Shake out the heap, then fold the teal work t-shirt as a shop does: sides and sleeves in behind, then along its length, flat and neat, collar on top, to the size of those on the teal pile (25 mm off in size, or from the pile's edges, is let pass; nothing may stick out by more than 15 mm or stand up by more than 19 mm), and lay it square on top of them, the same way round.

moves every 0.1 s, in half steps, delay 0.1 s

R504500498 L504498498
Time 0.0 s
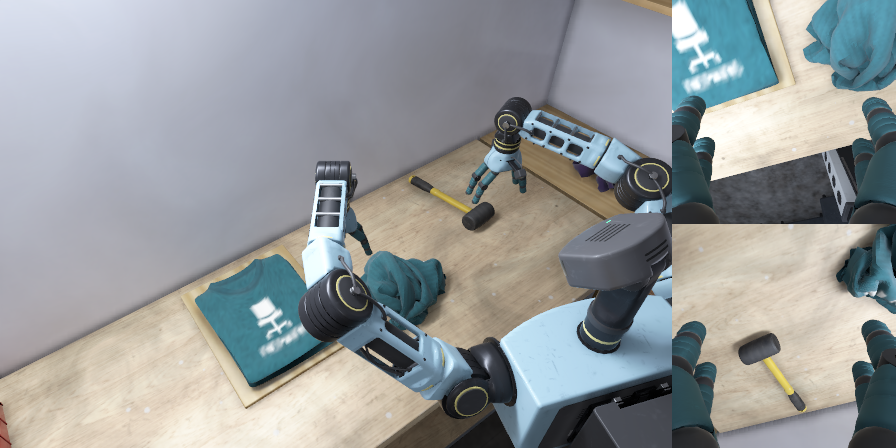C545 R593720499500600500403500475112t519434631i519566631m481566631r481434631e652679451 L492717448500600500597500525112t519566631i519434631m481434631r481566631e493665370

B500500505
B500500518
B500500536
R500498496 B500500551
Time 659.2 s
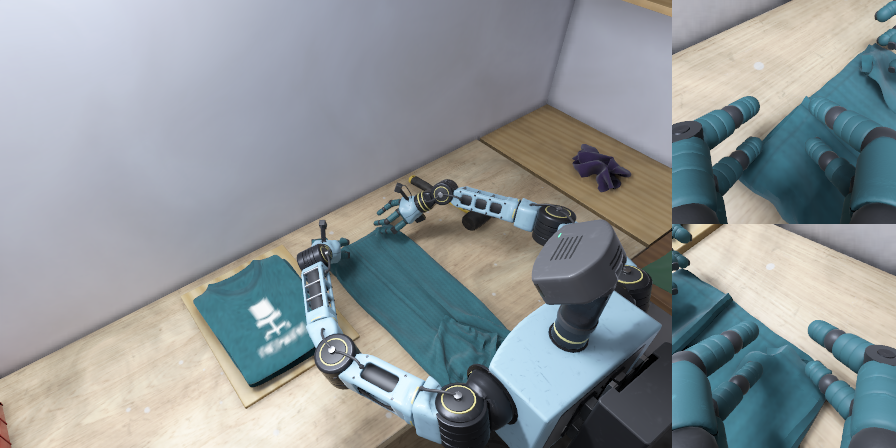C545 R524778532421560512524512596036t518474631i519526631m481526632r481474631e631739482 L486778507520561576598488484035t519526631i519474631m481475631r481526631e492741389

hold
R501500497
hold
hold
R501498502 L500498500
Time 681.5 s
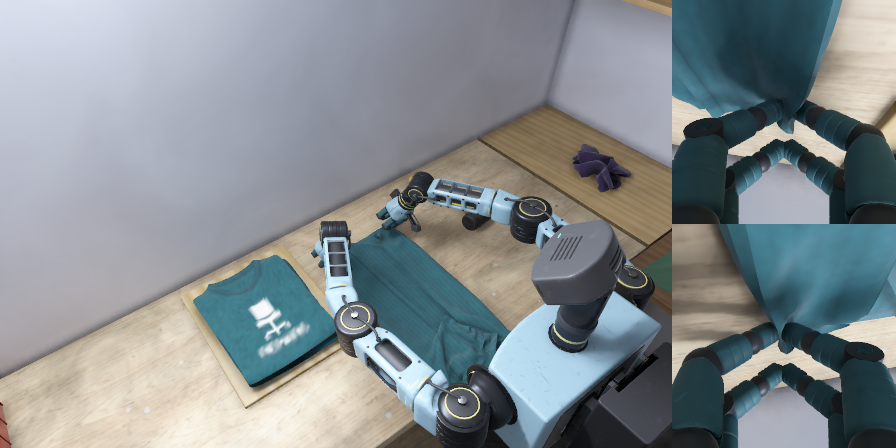C545 R527782536460587528419481444000t518490629i519506628m481504628r481493628e613728477 L482782503489588547417518447000t519510629i519494627m481495627r481505627e501730401

R507466501497492517500t500507497r500510496 L497466495516508491500
R507468501497492517500 L497468495516508492500
R507468501499492518500 L497470495516508492500
R506470499499492518500 L497470495516508492500
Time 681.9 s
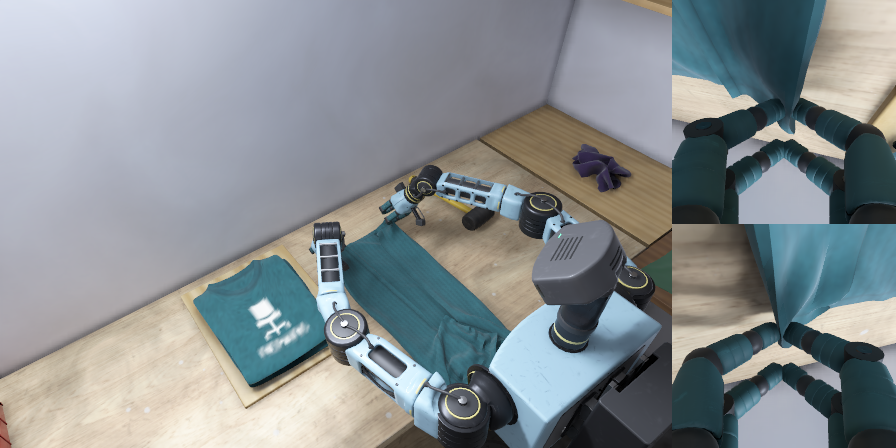C545 R528777537451584525424473441000t518490629i519507628m481504628r481493629e619727480 L481776503495583555417527452000t519509629i519494627m481495627r481505627e496730397

R504470500499492518500 L497470495516508492500
R505472502498492519500 L496472495516508492500
R505474502499492516500i500490495 L496474495515508493500
R504480500500494513500 L496480495513508494500
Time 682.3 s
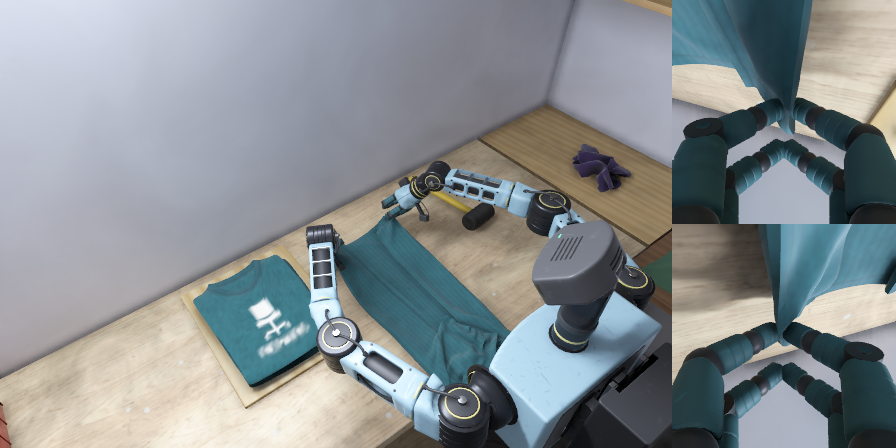C545 R529772537442578522430465438000t518491629i519507628m481504628r481493629e625727482 L481771503501578562416535458000t519509629i519494627m481495627r481505627e493731393

R504486500500496509500r500511495 L498486496
L498492496505502497500
R501496497499498503500m500490495
hold
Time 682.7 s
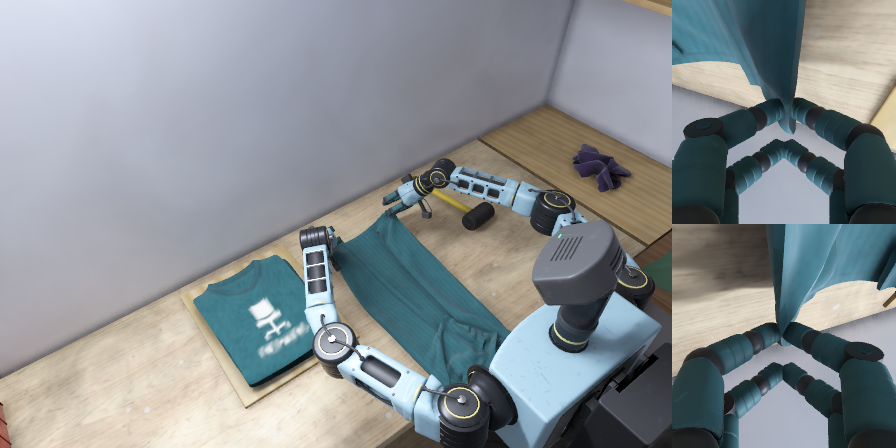C545 R529769538436575520434461436000t518491629i519507628m481505628r481493629e627728483 L480769503506575566416539463000t519509629i519494627m481495627r481505627e491731391

Rt500507498i500490496
R503498497
hold
Rt500508497m500489495
Ri500489495
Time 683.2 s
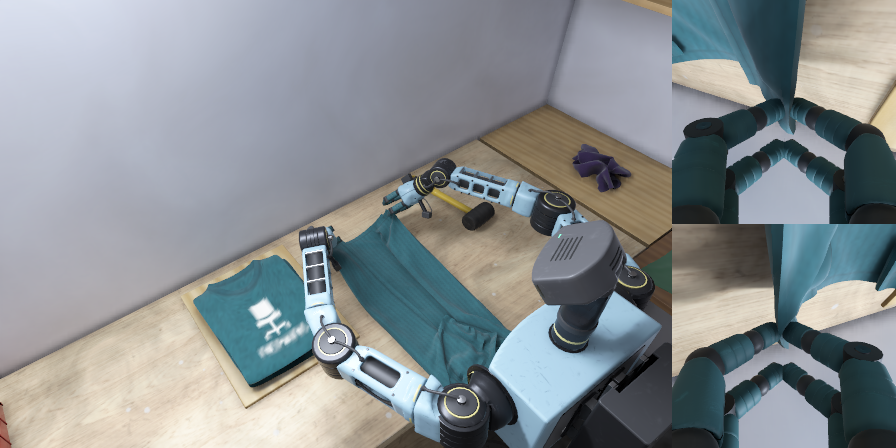C545 R529769538436574520434460436000t518491630i519507629m481505628r481493629e627728483 L480769503506574567416540463000t519509629i519494627m481495627r481505627e491731390

hold
R501496497r500512495 L502496499
R502494499501500502500 L502494499503502501500
R501488502503500505500 L500488500504502500500
R500480504503500507500 L496482502507502501500
R497474508504498509500m500488494r500512494 L494474505511502499500
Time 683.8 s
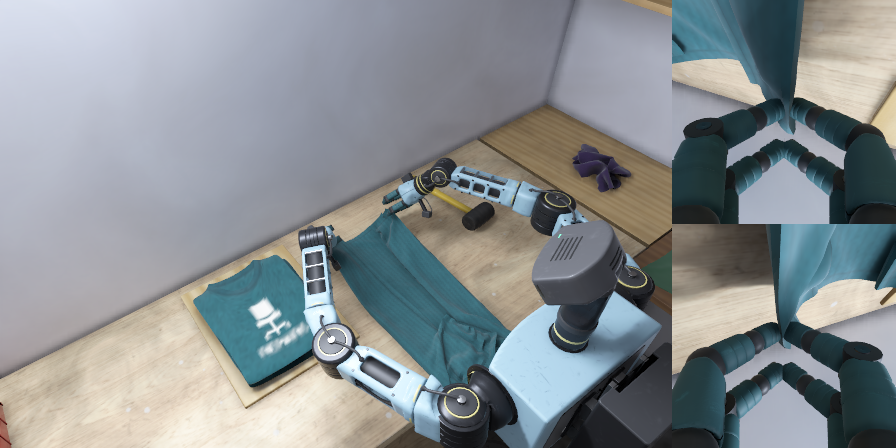C545 R529768538435573520435460436000t518491630i519507629m481504629r481493629e627728483 L480768503506573568416540465000t519509629i519494627m481495627r481505627e491731390

R496466511505498511500 L490468507513502500500
R495464513506496513500 L488464508516502501500
R495462513507498515500 L489462509516502501500
R495460513507498515500 L489460509516502501500
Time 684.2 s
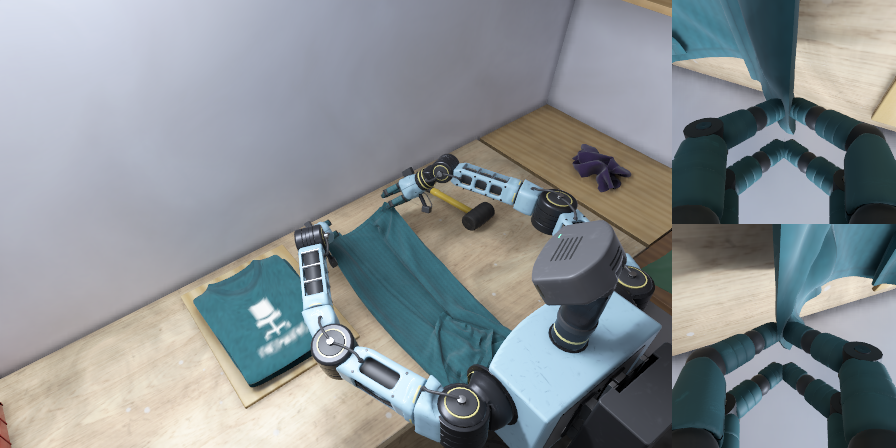C545 R528763540430569521438458434000t518491630i519507629m481504629r481493629e628727483 L478763505507568573415542469000t519509629i519494627m481495627r481505627e490731390

R497460512508498516500 L489460509516504501500
R497458512508496516500 L491458509516504501500
R497460512507496515500 L490460507516504501500
R496458511507498515500 L491458509516502501500
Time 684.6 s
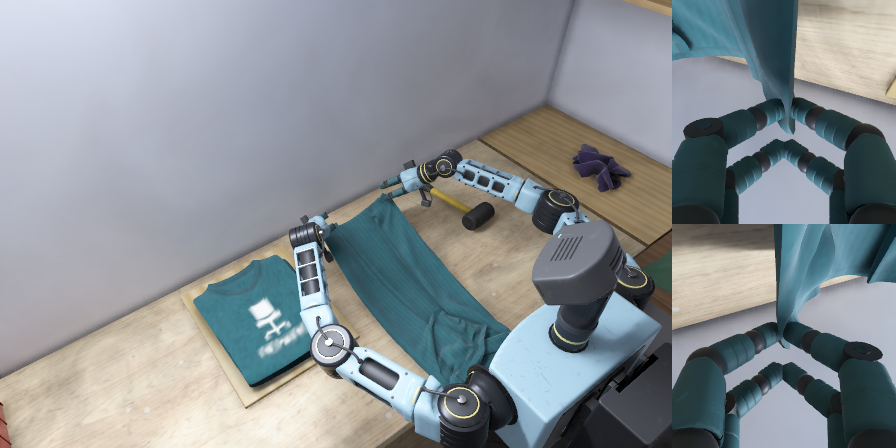C545 R527756543424561523443455431000t518491630i519507629m481504629r481493629e629727483 L476756507508561578414544474000t519509629i519494627m481495627r481505627e490731390

R493458510508498514500 L490458507516502501500
R495458509508498514500 L493458508514502502500
R496458511508498514500 L493458508515502504500
R496458511508498514500 L493458508515502504500
